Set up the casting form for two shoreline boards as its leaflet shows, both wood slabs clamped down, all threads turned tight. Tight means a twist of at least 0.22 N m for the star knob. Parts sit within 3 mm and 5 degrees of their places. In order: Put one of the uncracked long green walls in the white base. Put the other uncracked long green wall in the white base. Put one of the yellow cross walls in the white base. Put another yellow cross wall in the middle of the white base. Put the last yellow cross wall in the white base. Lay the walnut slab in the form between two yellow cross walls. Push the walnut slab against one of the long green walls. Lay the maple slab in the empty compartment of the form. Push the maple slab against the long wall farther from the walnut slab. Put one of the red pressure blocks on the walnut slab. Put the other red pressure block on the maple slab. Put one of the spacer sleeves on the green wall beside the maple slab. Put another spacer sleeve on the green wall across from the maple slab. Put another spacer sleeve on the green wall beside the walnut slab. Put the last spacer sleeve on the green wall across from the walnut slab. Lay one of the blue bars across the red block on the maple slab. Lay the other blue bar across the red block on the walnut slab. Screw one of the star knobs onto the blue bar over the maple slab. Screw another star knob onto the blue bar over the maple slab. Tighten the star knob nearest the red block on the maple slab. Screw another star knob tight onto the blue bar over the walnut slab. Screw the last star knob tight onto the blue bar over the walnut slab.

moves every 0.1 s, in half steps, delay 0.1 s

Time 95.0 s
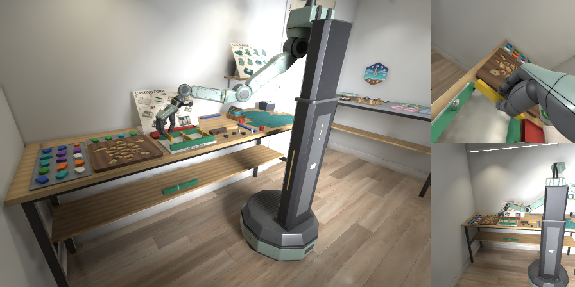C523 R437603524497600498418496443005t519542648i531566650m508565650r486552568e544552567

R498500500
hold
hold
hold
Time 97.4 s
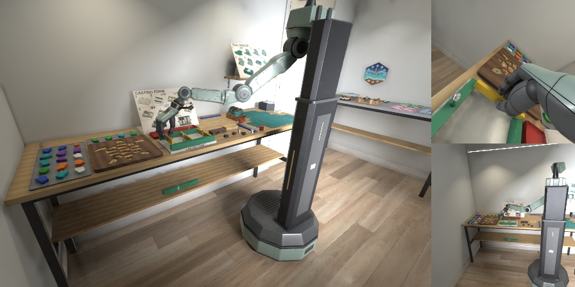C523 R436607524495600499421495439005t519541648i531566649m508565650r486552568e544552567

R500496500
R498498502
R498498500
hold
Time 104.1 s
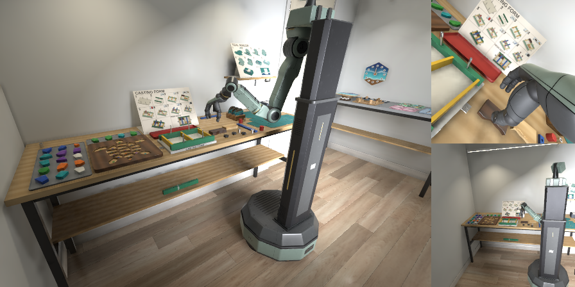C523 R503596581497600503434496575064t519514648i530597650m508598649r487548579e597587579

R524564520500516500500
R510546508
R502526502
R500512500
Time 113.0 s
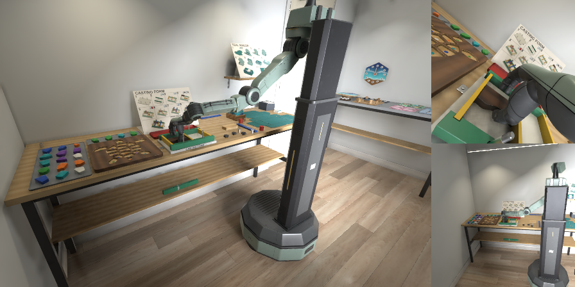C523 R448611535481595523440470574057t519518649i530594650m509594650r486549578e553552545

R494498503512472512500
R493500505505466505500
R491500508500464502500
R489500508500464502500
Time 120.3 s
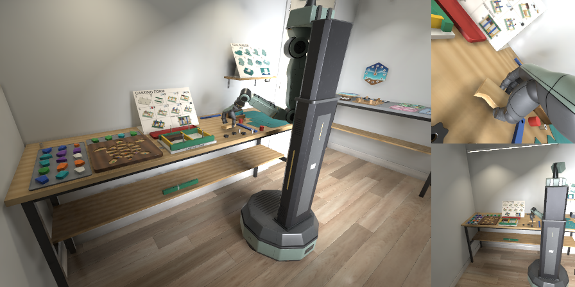C523 R529614608506599514423496563044t520524648i530587650m508587650r486549572e632590585

R479490474500464502500
R479492474498464500500t502531492r500501497
R477492476498464500500
R477492476500466500500
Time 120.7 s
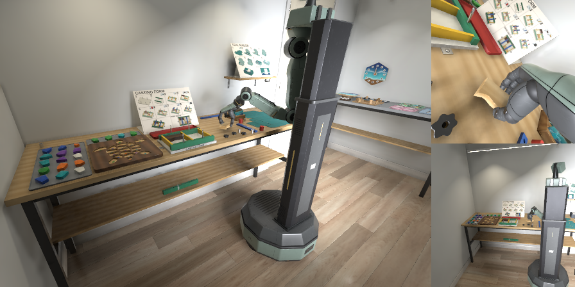C523 R525612603502599515409496542044t520524649i530587650m508587650r486550569e632590585

R477492474500466500500r500501499
R477494474498464500500
R477494474498464502500
R477494476498466502500
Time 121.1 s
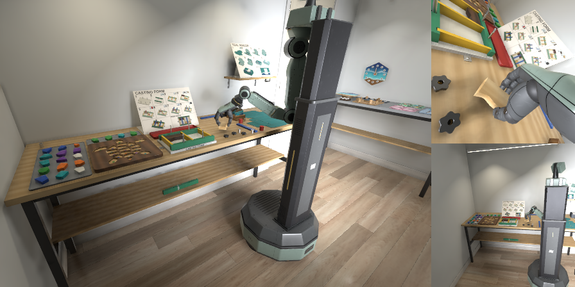C523 R519610597498599515401496515044t520524649i530587650m508587650r486551568e629590585

R477494476498464500500
R477492476500464500500
R477492476500466500500
R477494474498464500500
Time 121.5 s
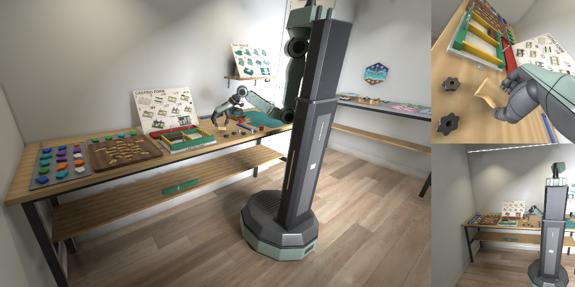C523 R514609591494599514401495488044t520524649i530587650m508587650r486551568e624590585

R477492474498464500500
R477492476500466500500
R477494476500464500500
R477494476498464500500
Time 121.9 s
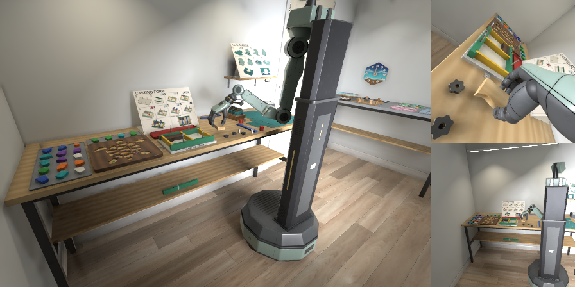C523 R508608585490599512408496461044t520524649i530587650m508587650r486551568e616590586

R477492476498466498500
R477492476500466500500
R477492476500464500500
R477494476498464500500
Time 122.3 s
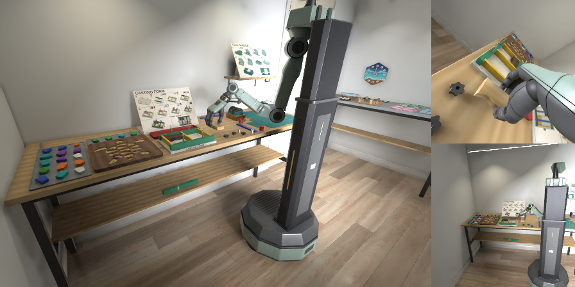C523 R503606580487599509422496437044t520524649i530587650m508587650r486551568e607589587

R475494476498464500500
R477492476500464500500
R477492474500466500500
R477492474500466498500
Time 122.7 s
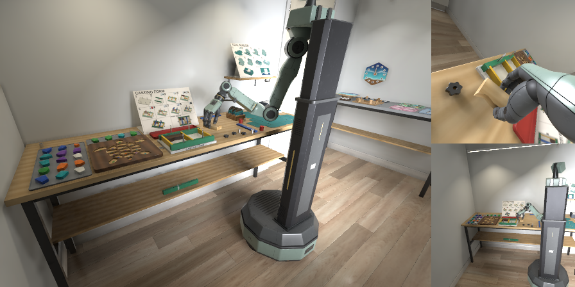C523 R497605573485599504446496416044t520524649i530587650m508587650r486551568e593586589

R477492476500464498500
R475492476498464500500
R475494476498466500500
R477494476500466500500
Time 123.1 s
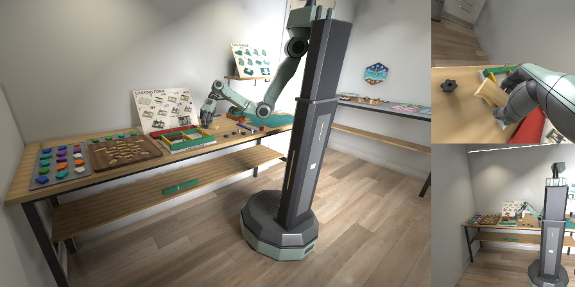C523 R492603568485599501468496405044t520524649i530587650m508587650r486551568e583583590

R477492476500464500500
R477492474500464500500
R477492474500466500500
R477494476498466500500
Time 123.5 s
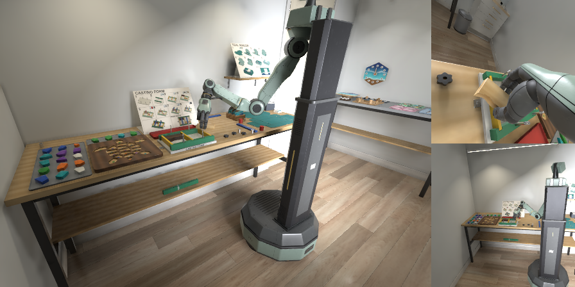C523 R487602562486599497495496400044t520524649i530587650m507587650r486551568e571577589

R475494476498464500500
R475494476500464500500
R475496476500466500500
R475498474500466500500
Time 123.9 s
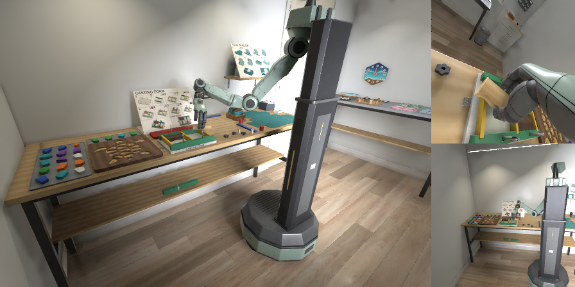C523 R481601556487599492526495404044t520524649i530587650m507587650r486551568e556566587

R475502474500464500500
R477506478500466500500
R482512481500472500500
R487518486500482502500
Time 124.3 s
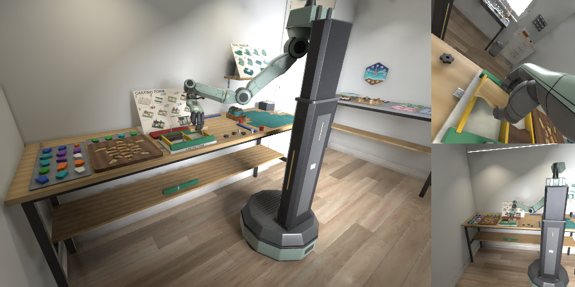C523 R476602551490599489548495413044t520524649i530587650m508587650r486551568e547558584

R493514493500490502500
R497506496t501531492m500485495
hold
R500500500500500500500
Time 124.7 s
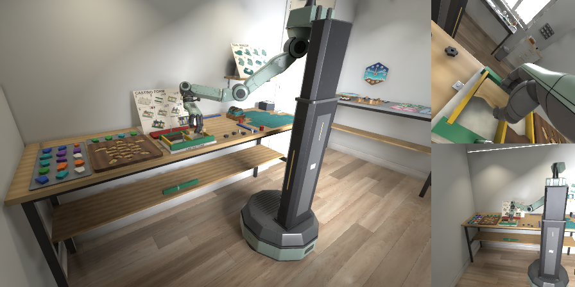C523 R474605549491599488557495418044t520524649i530587650m508587650r486551568e543553582

hold
hold
hold
R500504502502500500500
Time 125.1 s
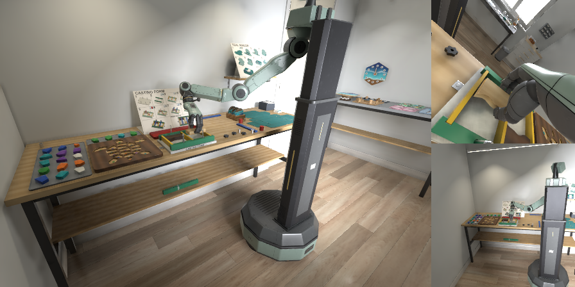C523 R474605549491599488557495418044t519524648i530586650m508587650r486551568e543553582

R500508502
R500510500
R500510500
R500510500
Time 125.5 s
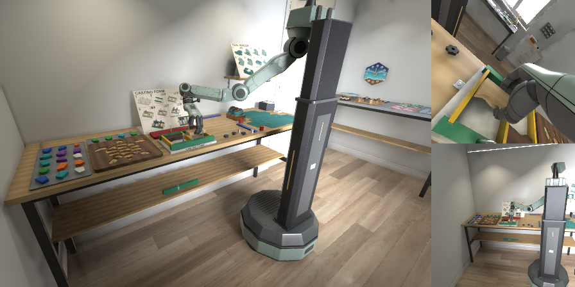C523 R474607549491599489557496418044t519524648i530586650m508587650r486551568e543553582

R500510500
hold
hold
hold
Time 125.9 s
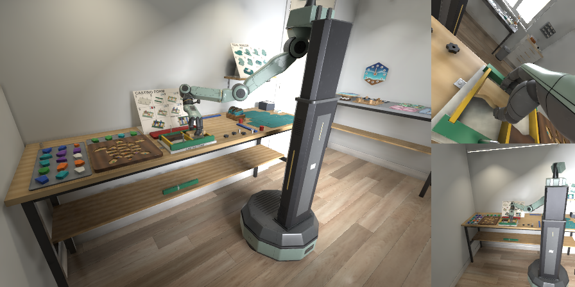C523 R474609549491599489557496418044t519524648i530586650m508587650r486551568e543553582

hold
R502514502
R500528502
R500526500
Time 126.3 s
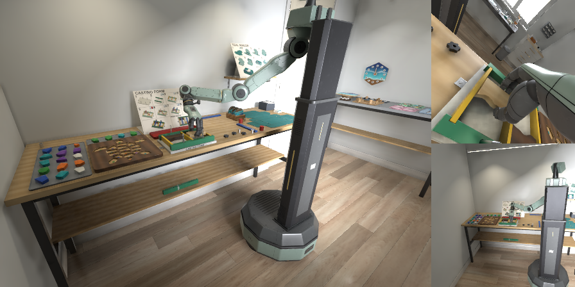C523 R474611549491599489557496418044t519524648i530586650m508587650r486551568e543553582

R500516500
R500510500
R500506500
Rt503531492
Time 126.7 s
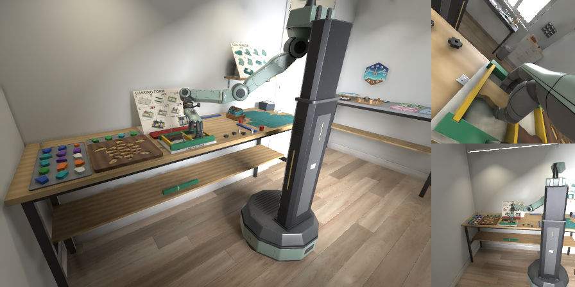C523 R474615549491599489557496418044t519524648i530586650m508587650r486551568e543553582

hold
hold
R500500500500500498500t502516497i499492499m500492498
Rt499500500i500499500m500499500
R500498500t500499500i500501500m500501500
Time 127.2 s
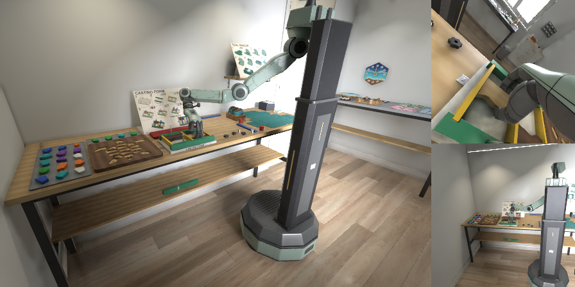C523 R474615549492599489557496418045t519523648i530587650m508588650r486551568e542552582

hold
Rt500501500i500501500m500501500
Rt500500499i500501500m500501500
Rt500496500i500505500m500505500r500500501
R500498500500502500500t501492500i500509500m500509500r500498506
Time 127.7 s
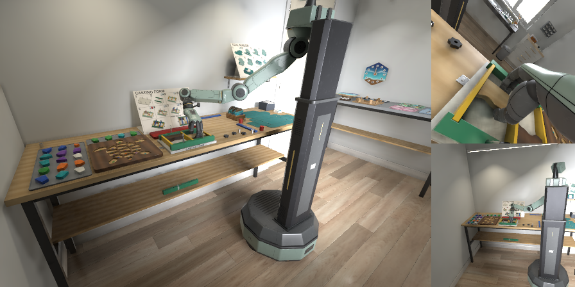C523 R474614549492599489557495418049t519521648i530589650m508590650r486551568e542552582

R498496498495510495500t501494500i500507500m500506500r500499506
R496494499492518489500t501497500r500499506
R494492499487522486500t500501500r500499506
R491494498485526485500r500499505
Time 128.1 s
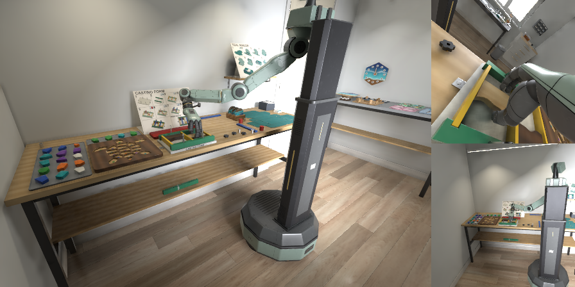C523 R473613548496599485548489413063t519515648i530596650m508597650r486550574e542552583

R491494498485528485500r500499504
R493494497483526487500
R495494497482526489500
R495494497482528489500r500500501
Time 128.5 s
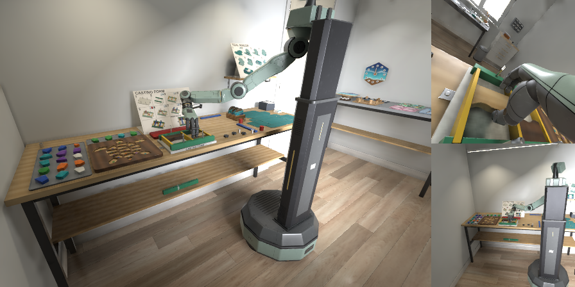C523 R472612547503596473527473408062t519516648i530596650m508597650r486548579e541551587

R498492492482526491500
R502494487482524493500
R514498477489514496500
R524500467
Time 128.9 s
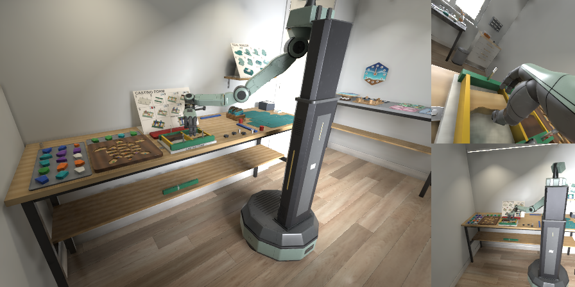C523 R472610544503592460507460409062t519516648i530596650m508597650r486549580e548559589

R525500462500500500500
R521500469
R506500491
R494502509
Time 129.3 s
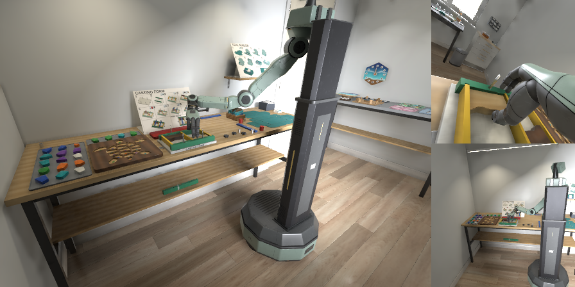C523 R476610538503592460507460409062t519515648i530596650m508597650r486549580e553564587

R492500512
hold
R500500502
hold
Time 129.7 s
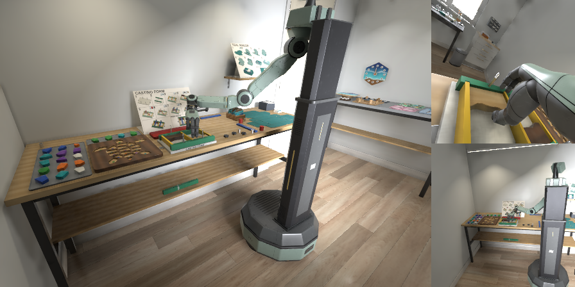C523 R475610539503592460507460409062t519516648i530596650m508597650r486549580e552563587

hold
R505482507500504500500t500502500i500498500m500498500
R513466516502508500500t500505500i500495500m500495500
R527470531504512499500m500495500
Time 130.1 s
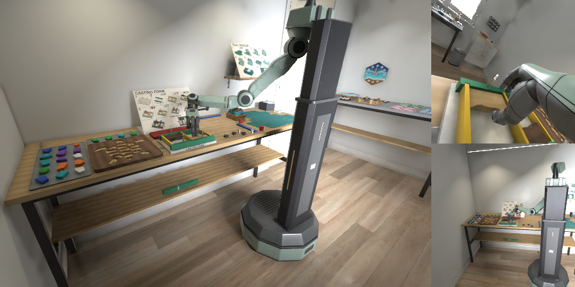C523 R476607541502592461504461408058t519517649i530595650m508595650r486549580e555565588

R537480546504518499500t500505500i501495500m500495500
R543484553504522499500t500504500i501495500m500495500
R551490561506524499500t500504500
R556498568506528499500t500503500i500497500
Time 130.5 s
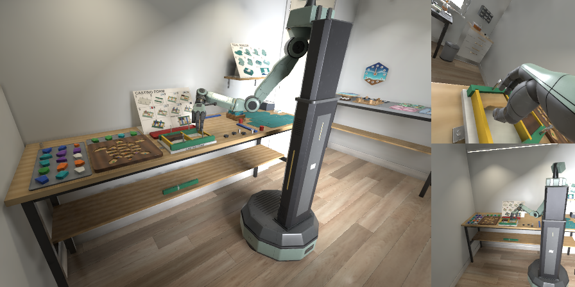C523 R484603551496593464491464407048t519522649i531589650m508589650r486549580e566573591

R562502576508532498500t501504500i499498500m500497499r500500499
R564502579507532497500t500499500i500499500m500499500r501500500
R567502581507532497500t500501500m500499500
R565504581507534497500m500501500
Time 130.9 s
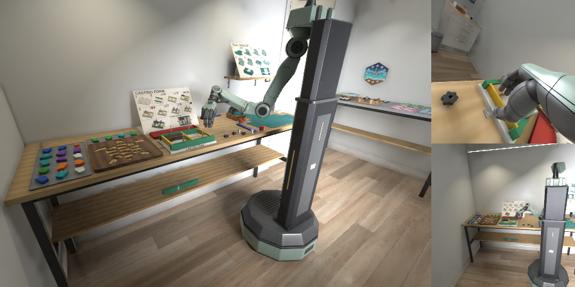C523 R497603568489595471468469410043t519525649i531587650m508587650r487549580e585583594

R565502581507534495500t500501500
R565502581509534494500r499500500
R563502581509534492500
R563504581507534493500
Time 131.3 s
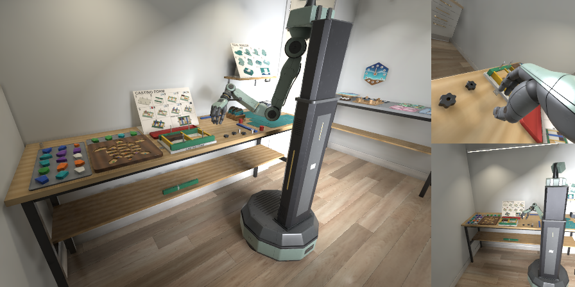C523 R513603589485597480442475422043t519525649i531587650m508587650r487548580e606589593

R563504581507532493500
R563502581509532492500
R563502581509534492500
R563504581506534491500
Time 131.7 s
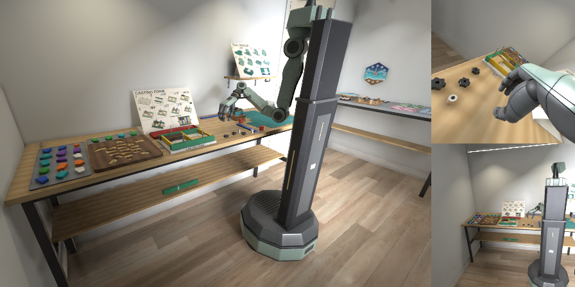C523 R526603605485598488425481437043t519525649i531587650m508587650r486548580e615590590

R563504581506534491500
R563502583506534491500
R563504583504534491500
R561502584504534491500
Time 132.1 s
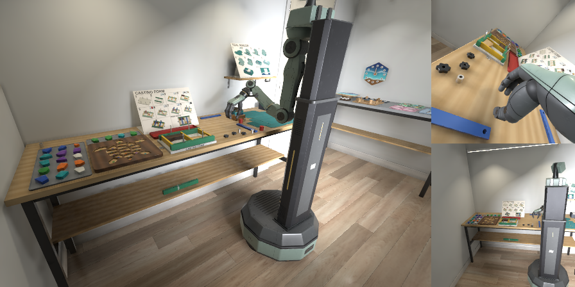C523 R540604624488599494410487458043t519525649i531587650m508587650r486548580e621590586

R561504582504534489500
R558508580504532489500
R547514562504524491500
R530518541503516493500
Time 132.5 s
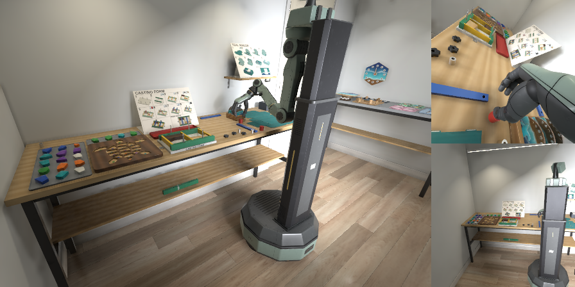C523 R553605641493600498402493481043t519525649i531587650m508587650r486548580e622590586

R515514524501508496500
R506506509502504498500
R501502504
hold
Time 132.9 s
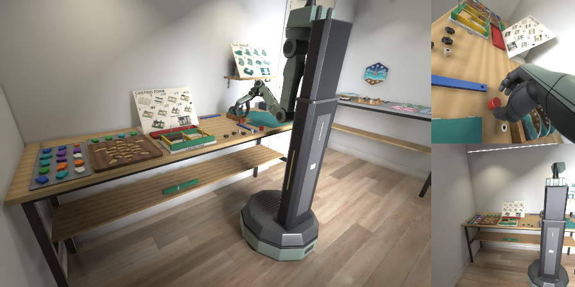C523 R557607645496600499401496487043t519525649i531587650m508587650r486548580e622590586

hold
R500518500t500501500i500499500
R502534500t500504500i500496500m500496500
R502534500t500505500i500495500
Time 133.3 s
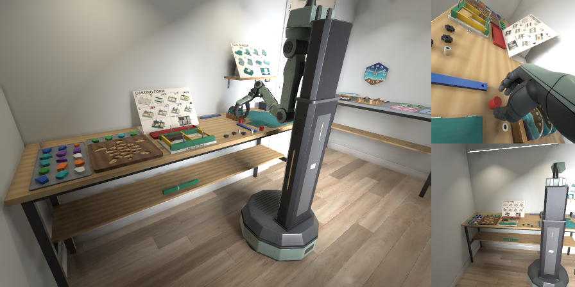C523 R557610646496600499401496487042t519525649i531586650m508587650r486548580e622590585

R500526500i500495500m500496500
R500516502t500504500i500495500m500496500
R500510500t500504500i500495500m500496500
Rt500504500i500495500m500496500
